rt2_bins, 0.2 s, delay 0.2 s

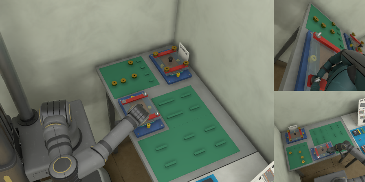R 358 -27 843, 0 0 -100, 38 92 0, 6, tips 15 25 90, 15 50 91, 5 37 54. Base. Camera 89 -765 1923, 23 62 -75, 94 -35 0

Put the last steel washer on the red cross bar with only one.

0 128 128 128 128 128 128 245 128 126 129 128 129 129 128 128 128 128 128 128
